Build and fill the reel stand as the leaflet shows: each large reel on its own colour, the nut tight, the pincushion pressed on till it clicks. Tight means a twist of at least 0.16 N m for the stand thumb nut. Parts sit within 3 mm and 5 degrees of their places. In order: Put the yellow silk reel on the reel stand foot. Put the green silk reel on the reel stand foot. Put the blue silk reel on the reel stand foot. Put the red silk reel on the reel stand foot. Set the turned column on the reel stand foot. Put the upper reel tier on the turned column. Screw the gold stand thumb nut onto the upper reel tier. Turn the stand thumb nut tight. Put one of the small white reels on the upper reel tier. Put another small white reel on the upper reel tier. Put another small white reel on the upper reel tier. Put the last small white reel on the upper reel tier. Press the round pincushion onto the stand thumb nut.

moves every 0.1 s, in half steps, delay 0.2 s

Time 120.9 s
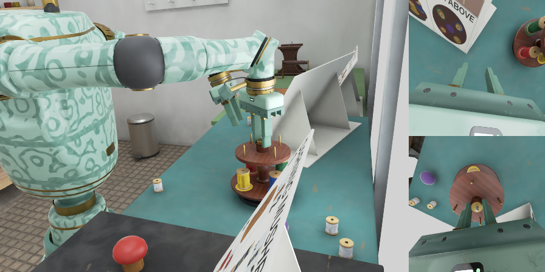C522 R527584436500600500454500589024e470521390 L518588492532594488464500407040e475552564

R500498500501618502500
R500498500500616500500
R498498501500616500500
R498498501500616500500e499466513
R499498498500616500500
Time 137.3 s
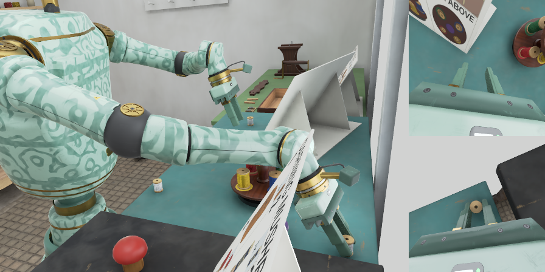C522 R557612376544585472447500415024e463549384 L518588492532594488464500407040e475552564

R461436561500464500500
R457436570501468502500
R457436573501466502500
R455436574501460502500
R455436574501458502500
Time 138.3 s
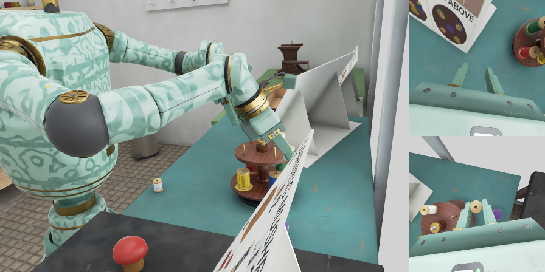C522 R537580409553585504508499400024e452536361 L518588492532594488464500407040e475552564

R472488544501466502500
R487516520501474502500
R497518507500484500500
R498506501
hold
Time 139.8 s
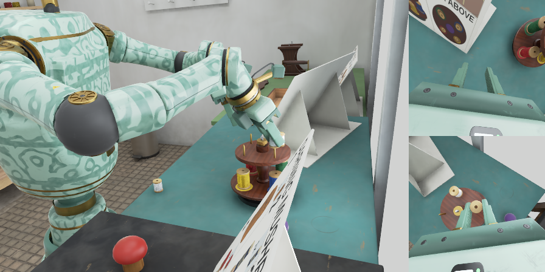C522 R533578425548585521541500409024e454537364 L518588491532594488464500407040e475552564

R498526501
R498516501
hold
hold
R500498500500500500513
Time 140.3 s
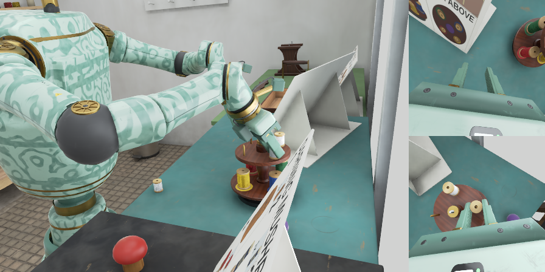C522 R533585425548585521541500409024e453541364 L518588491532594488464500407040e475552564

hold
hold
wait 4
R497476499 L484502489500508500512
R496452498501504502500 L464506478500514500500
R491440489500518504500 L442512466500522500500
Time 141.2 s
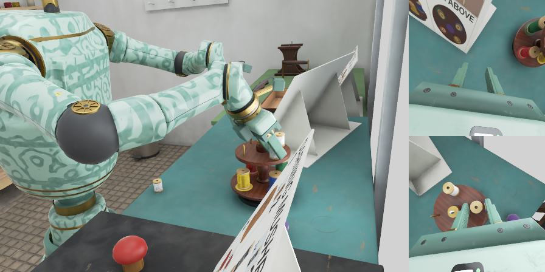C522 R533585425548585521541500409037e453541364 L518588492532594488464500407040e475552564

R480442477500530507500 L426514455500528500500
R461462454499534510500e482458471 L418516450500530500500
R444484431499534510500 L414518448500532500500
R435498421501532509500 L412518448498534501500
R432506420501530509500 L412518448498534501500
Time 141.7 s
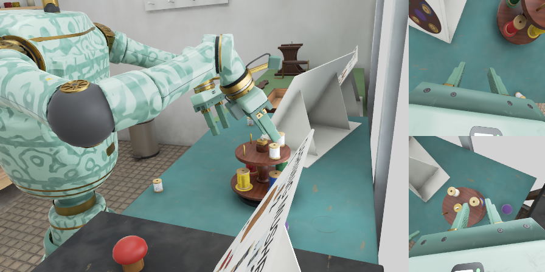C522 R530573421548587514527501404037e452532361 L505590483529594482448500415052e474555561

R432508420499530510500 L412516448500532500500e497530462
R430508421499532510500 L414516448499532498500e496532457
R430508421499532510500 L413518449498532501500e495530456
R430510421499532510500 L412518448498532501500
R435508425499532510500 L414518448500530500500
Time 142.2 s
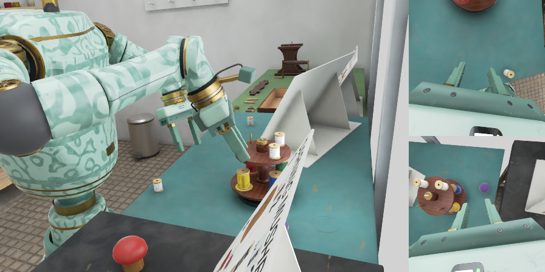C522 R510573398542591500494503400037e436528347 L479596468522594473422500437052e473563552

R440508432499530510500 L421518451500528500500
R453506445498522508500 L444522465498524501500
R466506462499514506500 L469524477498522501500
R482504483500508504500 L488514489
L496504498500504500500
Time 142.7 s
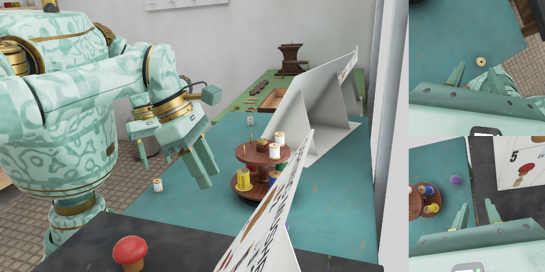C522 R495575381535593490469501405037e420526339 L458601455515594468409500459052e471570539

R499500498
hold
hold
hold
L504516495
L506532491e479524501
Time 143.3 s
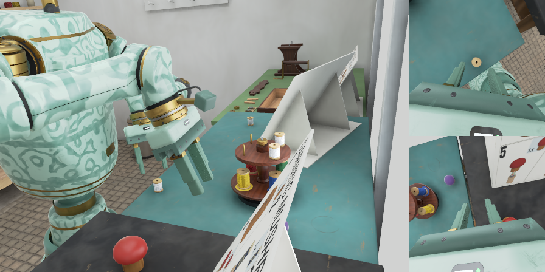C522 R492575377532594488464501407037e417525339 L456604453512594467406500466052e470571538

L505536490
L504532488
L503530491
L503526491
L501514494
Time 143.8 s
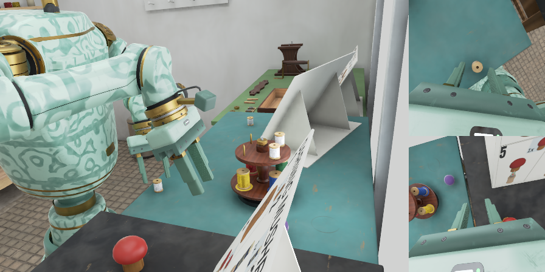C522 R492575377532594488464501407037e417525339 L457611451512594467406500466052e466575538

hold
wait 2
L500500500
L500500500500500500469
hold
hold
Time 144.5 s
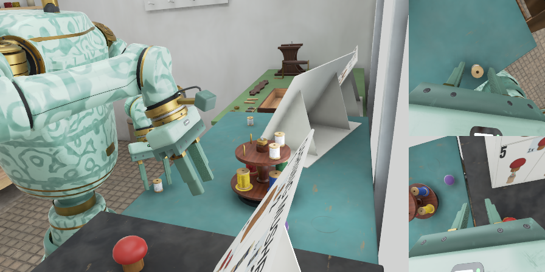C522 R492575377532594488464501407037e417525339 L458615450512594467406500466052e465577538

hold
hold
hold
L498476501500498500500
L506454501500494500500
L535446499500486500500
